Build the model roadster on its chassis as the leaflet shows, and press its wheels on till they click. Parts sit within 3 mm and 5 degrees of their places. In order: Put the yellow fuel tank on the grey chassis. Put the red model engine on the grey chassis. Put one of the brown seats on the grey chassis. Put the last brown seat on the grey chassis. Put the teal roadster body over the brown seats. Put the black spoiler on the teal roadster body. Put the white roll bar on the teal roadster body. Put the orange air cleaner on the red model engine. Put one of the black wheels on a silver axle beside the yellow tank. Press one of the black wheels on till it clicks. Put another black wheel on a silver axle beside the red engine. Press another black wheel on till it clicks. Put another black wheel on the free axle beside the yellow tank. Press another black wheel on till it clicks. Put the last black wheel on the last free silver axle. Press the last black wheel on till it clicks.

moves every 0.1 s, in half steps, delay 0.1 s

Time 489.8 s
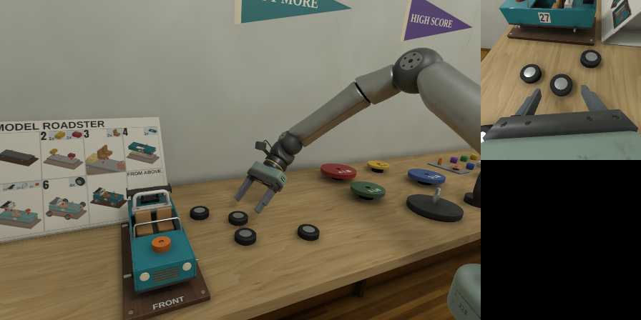C518 R506592428444569455438500578080e600497414

hold
hold
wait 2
R494508496
R485518488
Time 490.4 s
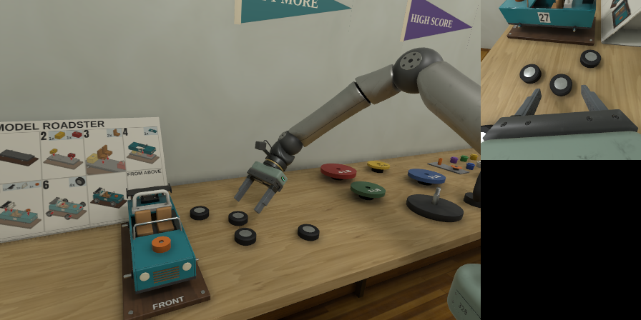C518 R506592427444570455438500578080e600497414

R477528483
R476532481
R480526484
R485518486
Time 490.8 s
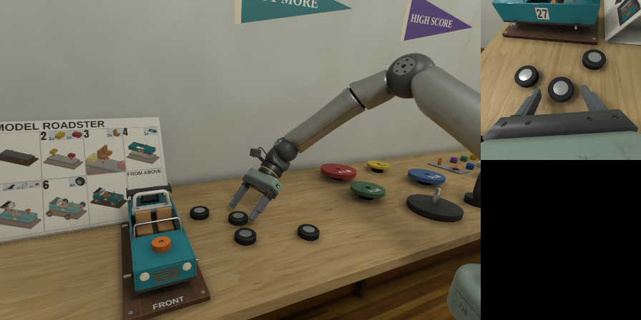C518 R502597424444570455438500578080e596500415

R491510493
hold
hold
R501500502500498500460
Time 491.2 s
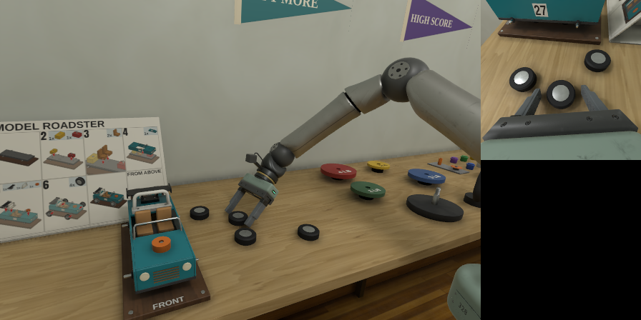C518 R500600422444570455438500578080e595502415

R501500502500498500460
R500500500500500500460
R500500500500500500490
R500500500500500500490
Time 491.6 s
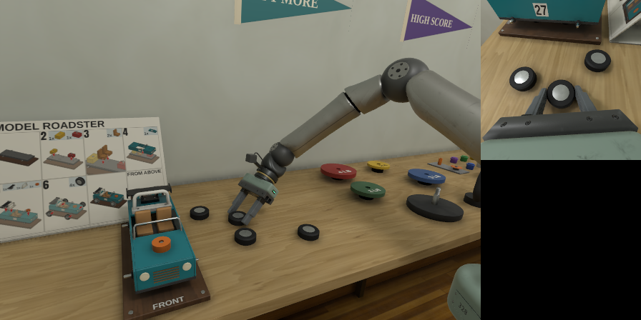C518 R500600423444570455437500578055e594502415

R500500500500500500490
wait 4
R500482500502500499500
R500468500505500496500
R499474498513500483500
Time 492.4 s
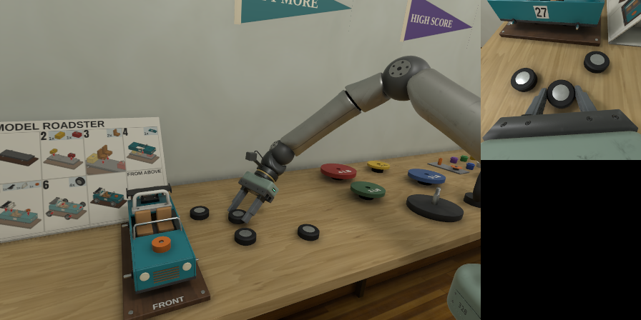C518 R500597423444570456438500578055e595501415

R499494498523500469500
R499502498534500458500
R503504501541500452500
R501504502542500450500
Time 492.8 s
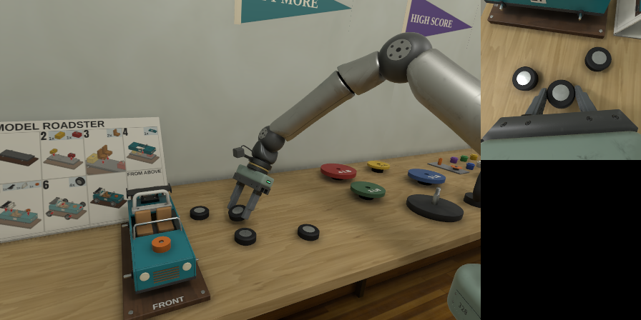C518 R500596422464589471437500578055e584491403

R501502504542500450500
R503500503544500449500
R503498503544500449500
R503498503543500447500
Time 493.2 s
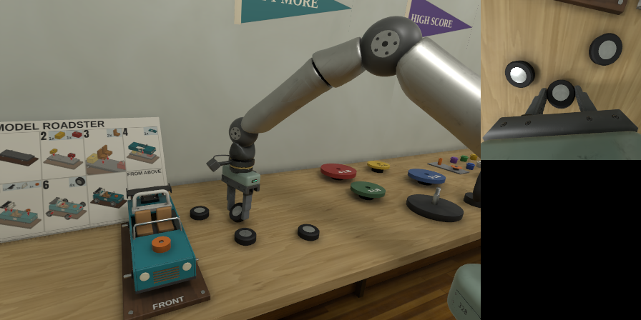C518 R500596423501600501438500578055e565488382

R503496503543500447500
R501494502542500450500
R501492502541500452500
R501494502534500458500
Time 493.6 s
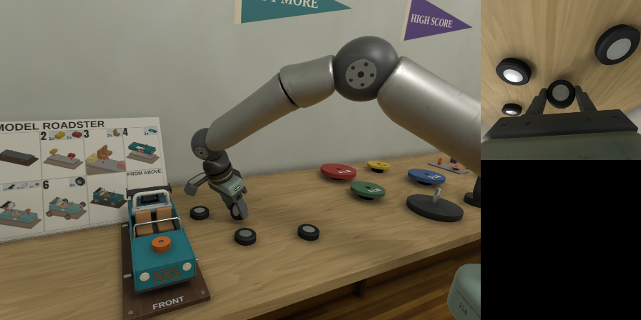C518 R501595423538588530438500578055e548498366

R500498500527500467500
R502510499516500480500
R502522499
R501516502
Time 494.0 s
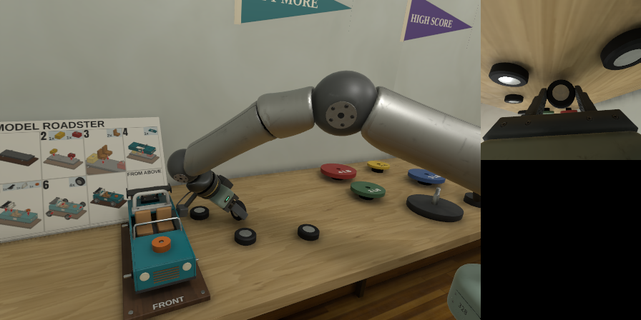C518 R501595423554572543438500578055e539511359

R500506500
hold
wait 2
R500502500500500500510
R500502500500500500509
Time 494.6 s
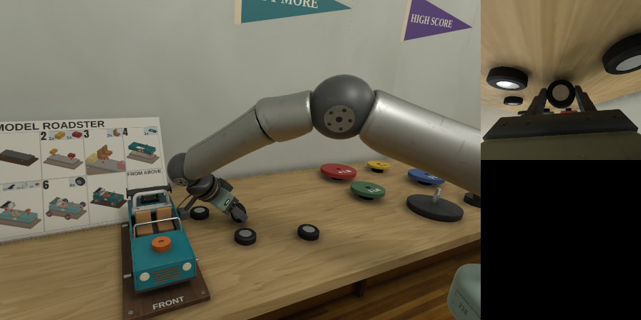C518 R501597423554572543438500578055e539512359

hold
hold
hold
hold
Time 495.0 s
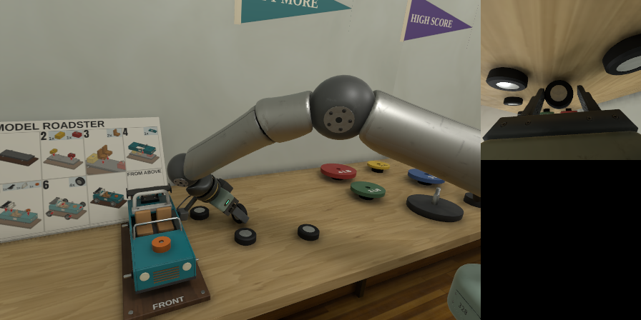C518 R501597423554572543438500578064e539513359

R500500500494500508500
R499500498485500518500
R498498501474500530500
R495500498466500542500
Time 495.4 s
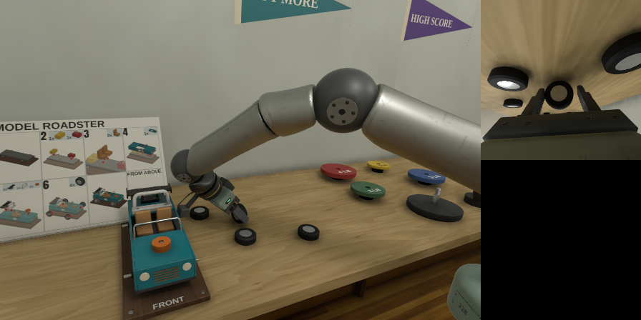C518 R501597423550577540438500578064e541509361

R497498497461500547500
R496496495460500550500
R494496494459500548500
R494494496463500545500
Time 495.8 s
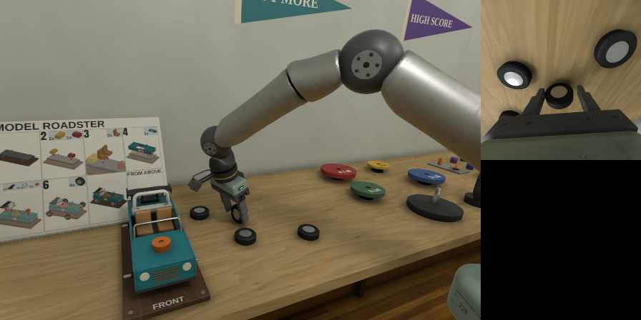C518 R500597422519597516438500578064e554493372

R495494498472500535500
R495494498483500523500
R497498497491500510500
R500500500497500503460
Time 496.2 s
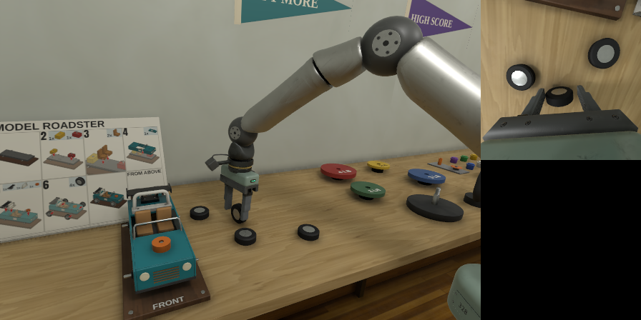C518 R499596422493600495438499578064e566488383

R500500500498500501460
R500500500500500500460
R500502500500500500490
R500500500500500500490
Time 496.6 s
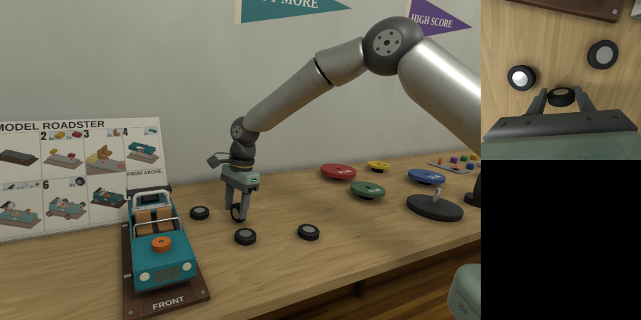C518 R499595422492599494438500578054e567487384

R500500500500500500490
hold
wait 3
R500482500
R499462498
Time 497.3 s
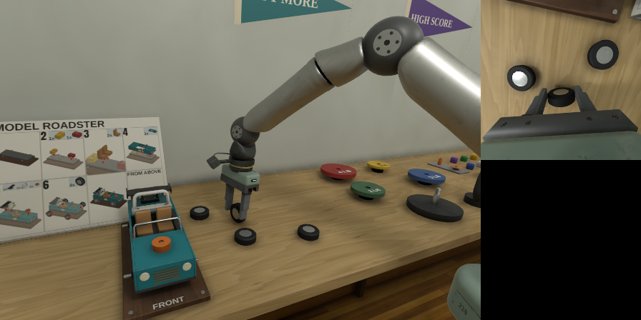C518 R499596422492599494438500578054e567487384

R488438489501502502500
R471424476503504503500
R442428455509506507500
R417440438513508512500
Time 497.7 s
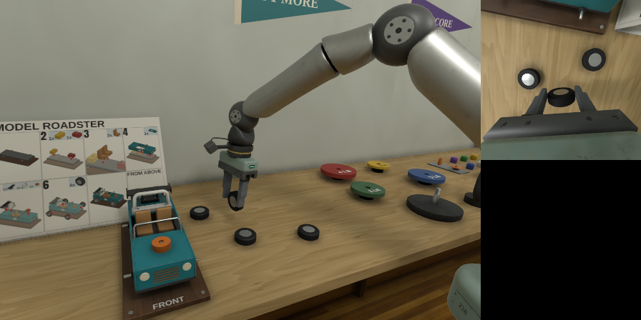C518 R496583419490599495439498579054e569482380

R406448429515510514500
R407448428515510512500
R407448428515510512500
R406448429515512514500
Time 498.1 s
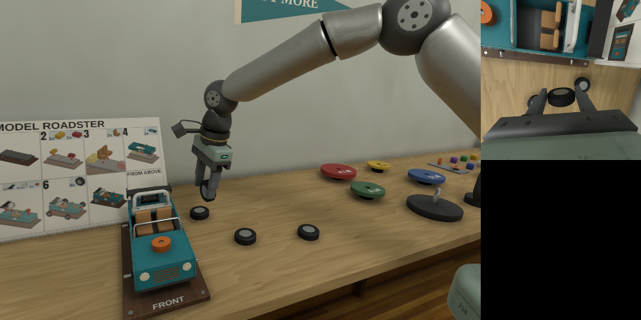C518 R476571405481598506445484582054e564480367

R407448427515512514500
R407448428517510511500
R408448430517510511500
R406452431517512513500
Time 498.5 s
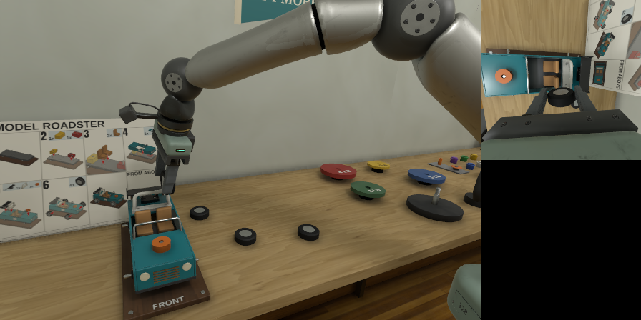C518 R455559389474594520454470584054e556483353

R406472442517512511500
R408504462514510510500
R433556502
R462596537503500503500
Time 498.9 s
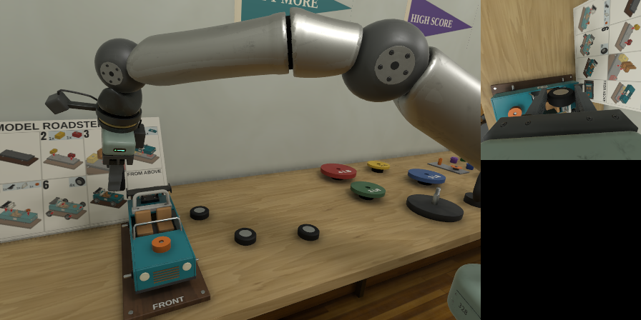C518 R435553377469589533464457583054e543499343

R475614555
R479614554
R481604549
R483588542
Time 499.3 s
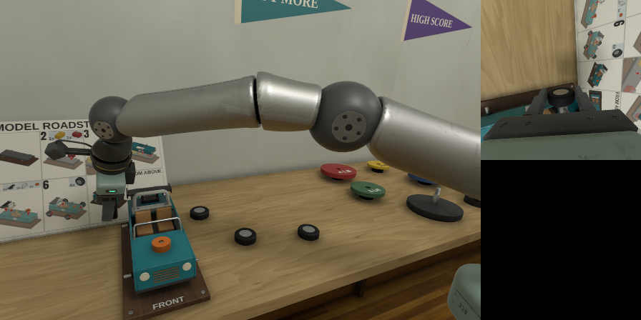C518 R428576386468588534465455582054e535517349

R487564530
R492540520
R497516510
R499506503
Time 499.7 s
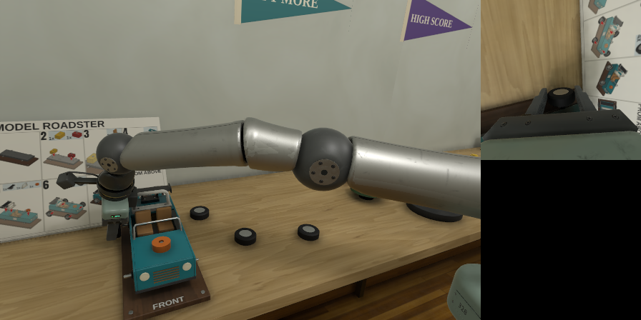C518 R425591393468588534465455582054e532533354

hold
hold
hold
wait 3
R503500501500502500500
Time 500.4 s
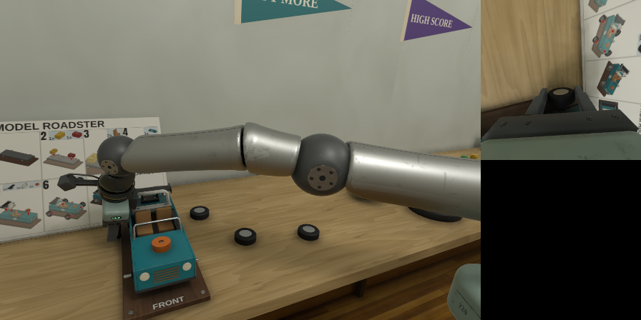C518 R425591393468588534465455582054e532535354

R505500502
R505500502501502497500
R508500504
R508502506502502495500
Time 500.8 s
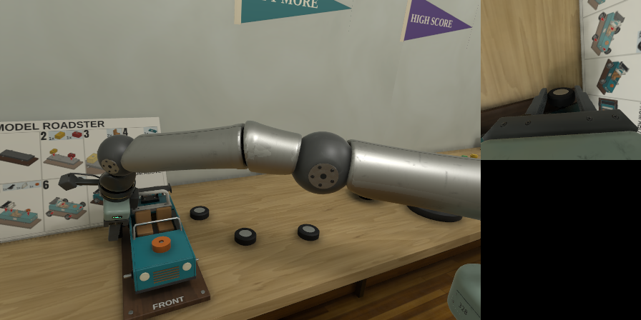C518 R426592394469588535466455583054e532534354

R510500505
R508502506501502497500
R510500505501502497500
R510502505502502495500
